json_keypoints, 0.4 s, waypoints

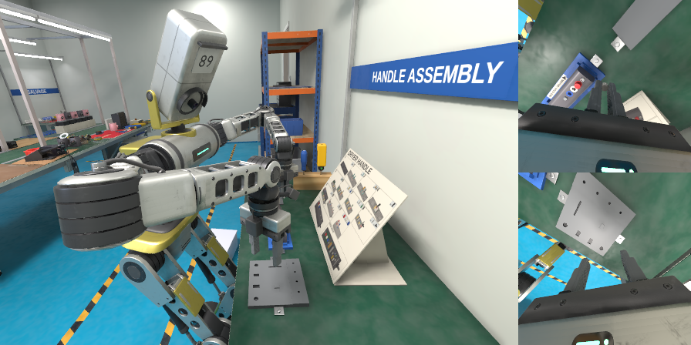R 350 -200 141, 0 0 -100, 89 -46 0, 56. L 325 228 90, 0 0 -100, 71 71 0, 12. Base. Camera 466 -655 524, -25 90 -35, 97 25 -4
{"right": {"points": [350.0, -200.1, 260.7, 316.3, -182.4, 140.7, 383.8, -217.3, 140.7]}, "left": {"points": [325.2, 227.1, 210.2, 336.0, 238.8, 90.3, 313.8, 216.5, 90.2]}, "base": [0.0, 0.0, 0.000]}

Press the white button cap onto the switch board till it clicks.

{"right": {"points": [349.9, -200.1, 260.4, 316.2, -182.4, 140.4, 383.7, -217.2, 140.3]}, "left": {"points": [310.8, 164.6, 206.1, 323.6, 168.5, 86.1, 297.9, 160.4, 86.1]}, "base": [-0.1, 0.0, 0.000]}
